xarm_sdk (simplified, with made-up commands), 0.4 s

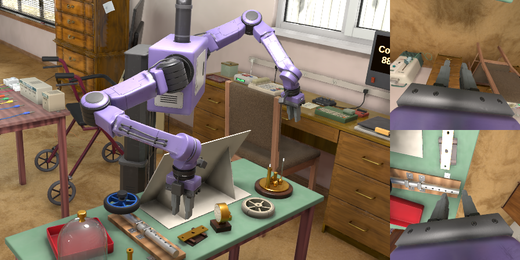R 191 -562 154, 1 1 -100, 96 -28 1, 34. L 528 244 232, 20 23 -95, -76 64 0, 26. Base. Camera 408 -1773 884, -15 92 -35, 98 18 6
right.set_servo_cartesian([190.8, -562.5, 153.8, 179.6, -0.7, 73.5])
right.set_gripper_position(303)
left.set_servo_cartesian([528.1, 244.3, 231.6, -179.7, 18.1, -130.1])
left.set_gripper_position(236)
base.move(0.0, 0.0, 0.0)

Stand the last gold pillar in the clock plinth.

right.set_servo_cartesian([111.0, -651.9, 147.3, 179.7, -0.4, 69.0])
left.set_servo_cartesian([528.3, 244.2, 231.5, -179.7, 18.1, -130.1])
